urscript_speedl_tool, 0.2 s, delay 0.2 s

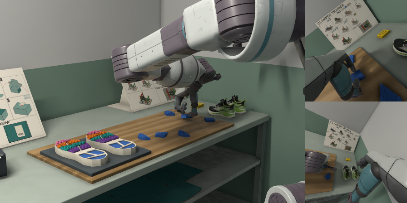R 389 205 1728, 0 100 0, -31 0 95, 119, tips 21 -14 152, 30 130 154, 6 130 155. L 151 509 1781, 0 100 -1, 64 -1 -77, 15, tips 25 -32 133, 26 -82 135, 9 -54 88. Base. Camera 539, 0 24 97, 100 0 0

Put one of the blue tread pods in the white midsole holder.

speedl(in_tool([0.000, 0.000, 0.000, 0.00, 0.00, 0.00]), a=5) # right
rq_move(0) # right
set_thumb([0.000, 0.000, 0.000]) # right
set_index([0.000, 0.000, 0.000]) # right
set_middle([0.000, 0.000, 0.000]) # right
speedl(in_tool([-0.178, 0.046, -0.004, 0.02, 0.02, -0.52]), a=5) # left
rq_move(255) # left
set_thumb([0.000, -0.007, 0.001]) # left
set_index([0.000, 0.008, -0.003]) # left
set_middle([0.000, 0.000, -0.013]) # left
set_base([0.000, 0.000, 0.00])
